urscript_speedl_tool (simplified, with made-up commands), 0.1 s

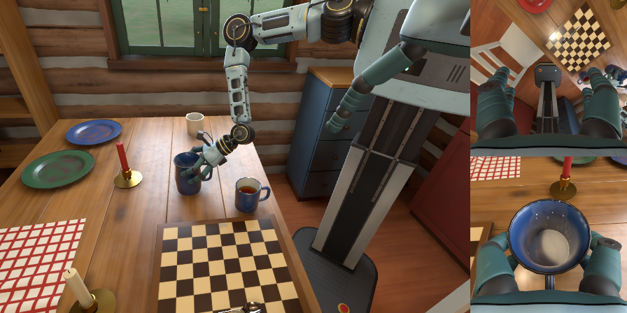R -126 529 655, -79 61 -9, -11 0 99, 69, tips 19 -42 130, 19 43 131, -19 46 131, -19 -45 131. L 178 116 212, 0 100 0, -81 0 58, 112, tips 19 66 131, 19 -66 131, -19 -66 131, -19 66 131. Camera 1376, 3 58 81, 100 -6 0

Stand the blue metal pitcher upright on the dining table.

right: speedl(in_tool([0.000, 0.000, 0.000, 0.00, 0.00, 0.00]), a=5)
right: rq_move(130)
right: set_thumb([0.004, -0.165, 0.030])
right: set_index([-0.010, 0.250, 0.075])
right: set_middle([-0.010, 0.260, 0.070])
right: set_ring([-0.010, -0.250, 0.070])
left: speedl(in_tool([0.000, 0.000, 0.000, 0.00, 0.00, 0.00]), a=5)
left: rq_move(0)
left: set_thumb([0.000, 0.000, 0.000])
left: set_index([0.000, 0.000, 0.000])
left: set_middle([0.000, 0.000, 0.000])
left: set_ring([0.000, 0.000, 0.000])
